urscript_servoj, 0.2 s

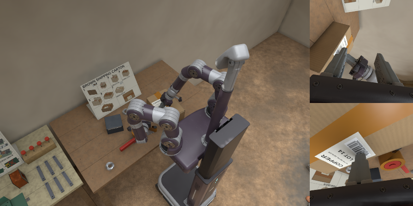R joints -15 3 71 85 84 18 -128, 400 -28 130, 22 38 -90, -88 48 -2, 0. L joints 36 7 64 118 -76 -76 -98, 360 146 243, 71 -65 -28, 22 -17 96, 60. Torso joints 779. Base. Camera -380 654 1494, 48 -39 -78, -63 -77 -1
servoj([-0.2590, 0.0439, 1.2445, 1.4852, 1.4704, 0.3139, -2.2331]) # right
rq_move(255) # right
servoj([0.6278, 0.1265, 1.1143, 2.0584, -1.3279, -1.3254, -1.7142]) # left
rq_move(91) # left
set_torso([0.779])
set_base([0.000, 0.000, 0.0000])

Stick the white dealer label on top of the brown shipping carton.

servoj([-0.2783, -0.0250, 1.3242, 1.4857, 1.5175, 0.3079, -2.2636]) # right
servoj([0.6271, 0.1272, 1.1144, 2.0576, -1.3271, -1.3251, -1.7140]) # left
set_base([0.000, 0.000, 0.0001])
